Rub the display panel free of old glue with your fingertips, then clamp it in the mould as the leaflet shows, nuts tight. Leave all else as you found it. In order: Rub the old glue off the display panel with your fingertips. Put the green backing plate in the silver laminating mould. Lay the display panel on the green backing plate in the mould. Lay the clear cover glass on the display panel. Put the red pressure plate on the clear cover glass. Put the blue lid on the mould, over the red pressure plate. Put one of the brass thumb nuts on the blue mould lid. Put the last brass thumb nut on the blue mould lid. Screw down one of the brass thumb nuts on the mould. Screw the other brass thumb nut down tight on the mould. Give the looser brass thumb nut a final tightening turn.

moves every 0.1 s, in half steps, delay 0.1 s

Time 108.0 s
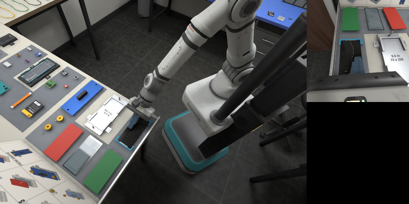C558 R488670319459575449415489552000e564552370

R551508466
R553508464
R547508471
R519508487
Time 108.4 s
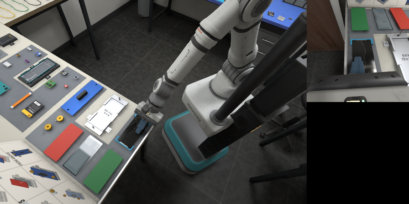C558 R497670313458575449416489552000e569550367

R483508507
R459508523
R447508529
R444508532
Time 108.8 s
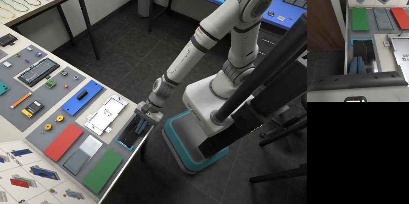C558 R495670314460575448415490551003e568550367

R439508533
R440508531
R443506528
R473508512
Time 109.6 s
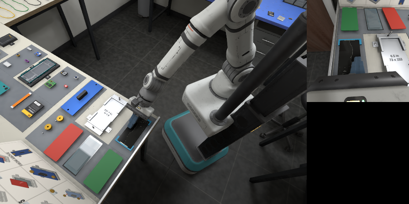C558 R487670319459575449415489552000e564552370

R546508468
R546508468
R545508470
R532508479
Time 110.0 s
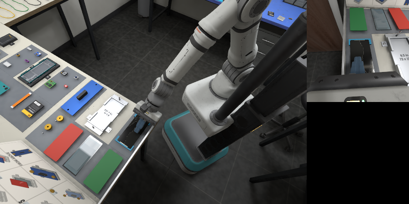C558 R495670314458575449416489552000e568550367

hold
R508508494
hold
hold
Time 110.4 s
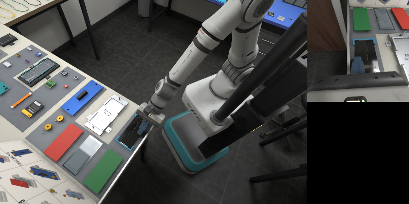C558 R498670313458575449416489552000e570550366

R487506507
R472506516
R456506526
R451506529
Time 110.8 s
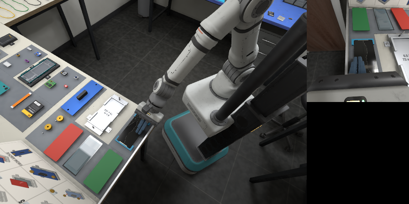C558 R496670314459575448415490551002e569550367

R449506530
R447506529
R447506527
R452506525
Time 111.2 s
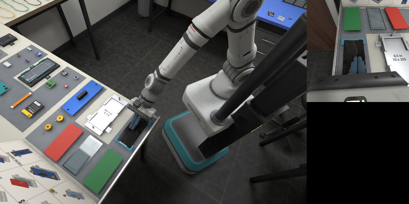C558 R488670319460576448415491551002e564552370

R479506508
R509506490
R530506478
R541506471
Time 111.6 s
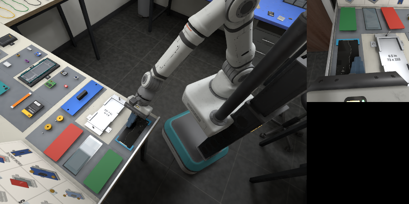C558 R485670321459575448415490552000e563553370

R541506471
R541508471
R540508473
R542508473
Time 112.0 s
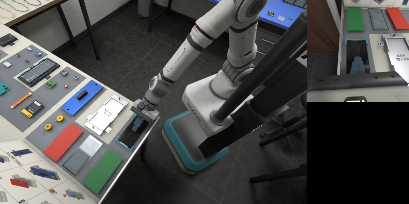C558 R492670316458575449416489552000e567551368

R539508475
R534508479
R511508491
R488508505
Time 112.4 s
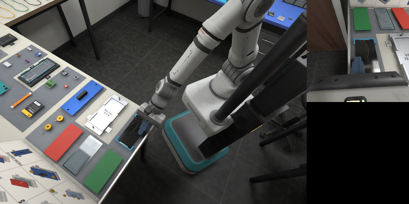C558 R499670312458575449415489552000e570549366

R470506516
R459506523
R457506524
R454506525
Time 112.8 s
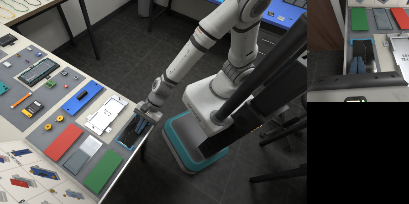C558 R495670315460575448415490551002e568550368

R450506526
R452506525
R450506524
R455506522
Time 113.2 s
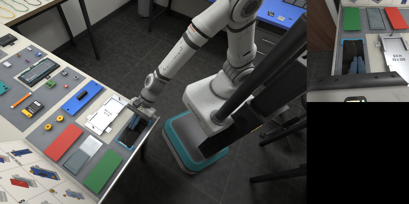C558 R487670319460576448415491551002e564552370

R478506510
R507506492
R528506479
R538506472
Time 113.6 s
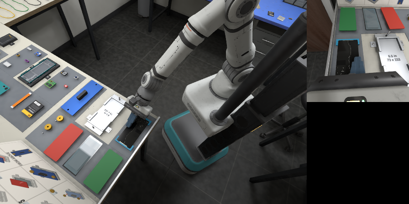C558 R485670321459575448415490552000e562553370

R541506471
R540506473
R541506475
R542508473
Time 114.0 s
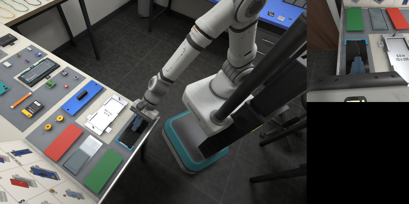C558 R492670316459575449415489552000e566551368

R542508473
R537508476
R511508491
R485508508
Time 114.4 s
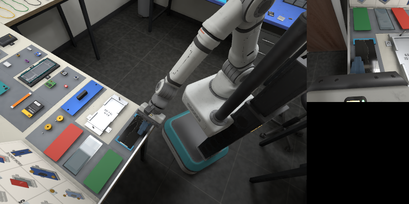C558 R499670312458575449416489552000e570549366

R467506519
R457506524
R454506525
R452506525
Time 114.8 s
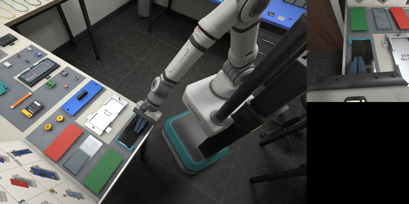C558 R494670315460575448415490551002e568550368

R450506524
R452506525
R455506523
R462506520
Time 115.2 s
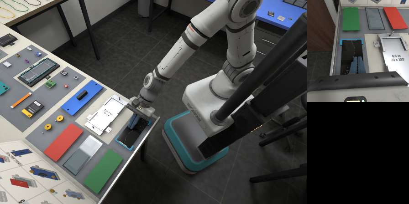C558 R487670320460576448415491551002e564552370

R481506507
R504506493
R521506481
R533506477
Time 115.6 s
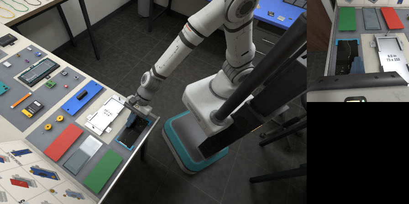C558 R484670321459575448415490552000e562553371

R538506474
R538506474
R539506475
R539508475
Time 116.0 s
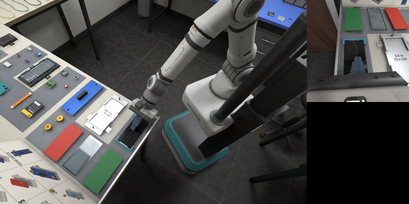C558 R491670317459575449415489552000e566551369

R540508473
R538508474
R529508482
hold
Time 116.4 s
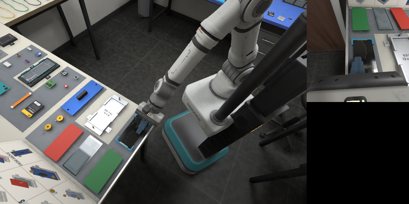C558 R497670313458575449416489552000e569550367

hold
hold
R491506508
R476506522
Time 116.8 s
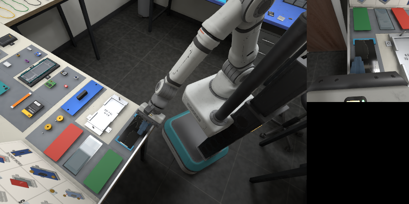C558 R498670313458575449415489552000e570550366

R464506535
R458506539
R456506539
R454506538
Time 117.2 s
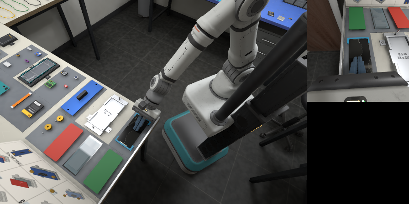C558 R493670318460575448415490551002e567550369

R454506538
R460506533
R483506515
R512506495
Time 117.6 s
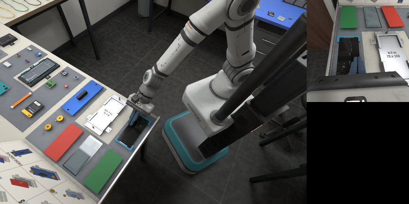C558 R486670324460575447415491551001e563552372

R531506481
R539506477
R542506473
R542506473
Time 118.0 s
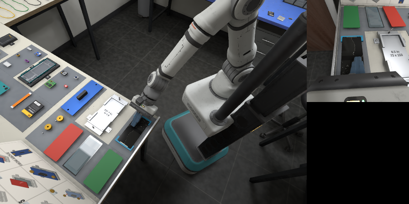C558 R491670322458575449416489552000e566551371

R542506473
R542506473
R542506473
R536506478
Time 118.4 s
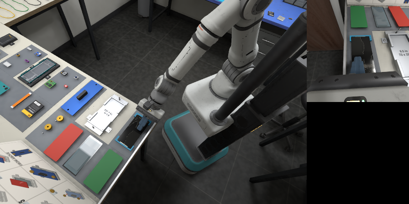C558 R498670317458575449416489552000e570549369

R514506490
R488506505
R470506516
R459506523
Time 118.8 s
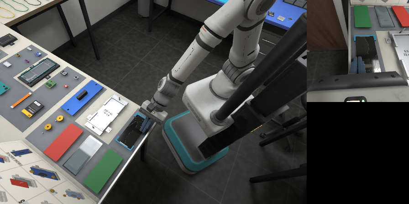C558 R500670316459575448415489552001e571549368

R457506524
R452506525
R452506525
R450506524
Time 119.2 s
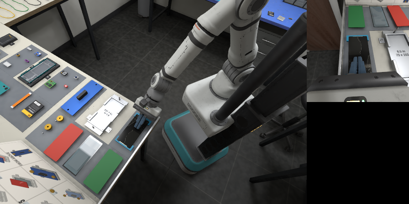C558 R493670320460575448415490551002e567550370

R450506526
R453506523
R476506509
R504506493
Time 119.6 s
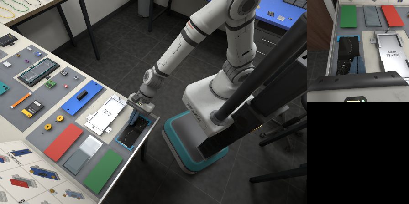C558 R486670325460576448415491551002e563552372

R525506481
R536506474
R541506471
R543506472
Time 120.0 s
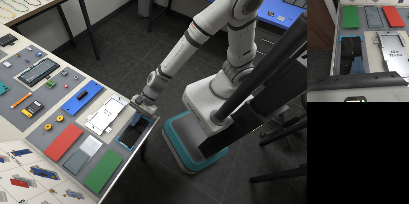C558 R490670322459575449415489552000e565551371

R543506472
R542506473
R542506473
R537506476
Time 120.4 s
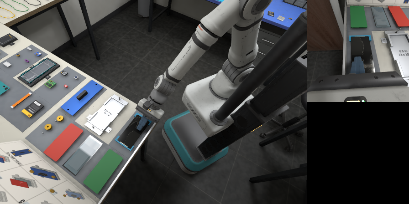C558 R498670317458575449416489552000e570549369

R514506490
R485506508
R467506519
R457506524
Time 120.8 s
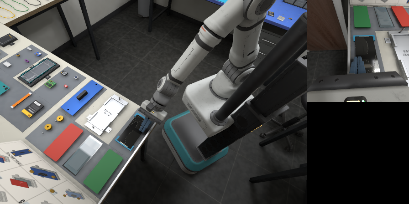C558 R499670317459575448415489552002e571549368

R454506525
R452506525
R453506523
R453506523
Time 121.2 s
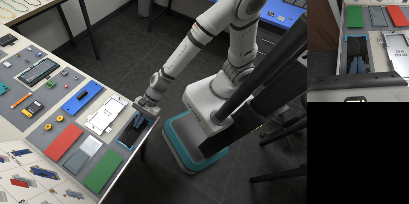C558 R492670321460575448415491551002e567550371

R453506523
R458506520
R479506508
R502506492
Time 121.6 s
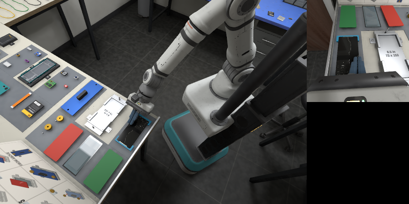C558 R486670325460576448415491551001e563552372

R521506481
R533506475
R538506474
R539506475
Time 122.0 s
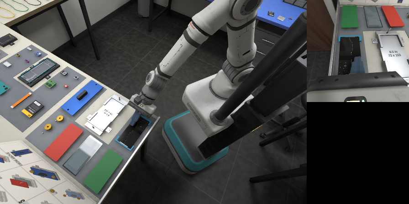C558 R489670323459575449415489552000e565551371

R539506475
R540506473
R540508473
R540508473
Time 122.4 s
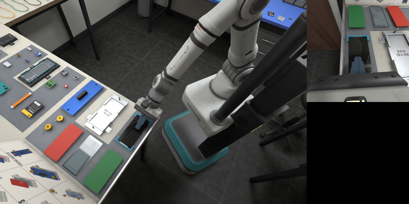C558 R496670319459575449415489552000e569549370

R529508480
hold
hold
R503506497
